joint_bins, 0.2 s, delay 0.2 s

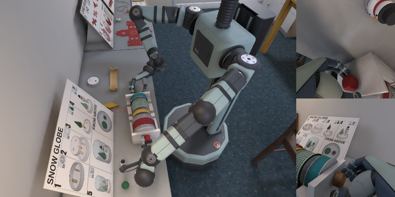R joints 95 32 41 131 -43 62 -58, 460 -1 64, 33 66 -67, 94 -16 31, 40, tips 12 13 105, 18 66 106, 3 66 105, -10 66 102. L joints 95 28 27 36 32 -108 46, 515 264 62, -19 -98 1, 48 -8 88, 40, tips 13 -12 104, 20 -65 105, 6 -66 105, -8 -34 55. Torso joints 651. Base. Camera 653 647 839, -23 -59 -77, -93 36 0

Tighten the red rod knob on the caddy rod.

128 128 128 128 128 128 128 130 128 128 128 128 128 128 128 128 128 128 128 128 128 128 128 127 128 127 129 129 128 128 128 128 128 128 128 128 128 128 128 128 128 128 128 128
